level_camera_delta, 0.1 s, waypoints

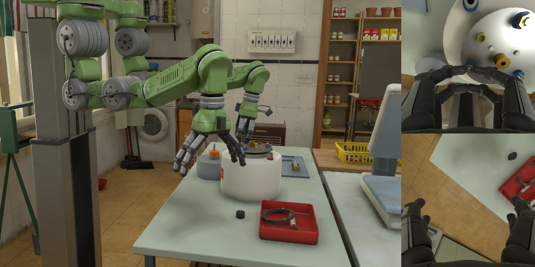R 28 275 870, 0 100 1, 87 0 50, 126, tips 19 -85 140, 18 85 140, -18 85 140, -18 -85 140. L 158 315 1342, -19 98 0, 0 0 -100, 8, tips 18 13 130, 18 -11 131, -18 -6 130, -18 6 129. Base. Camera 503, 0 21 98, 100 -1 0

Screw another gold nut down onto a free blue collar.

R501500500499500499500t500500500i500500500m500500500r500500501 L500500500500501500492t500498499i500504498m500502499r500498499 B501499500
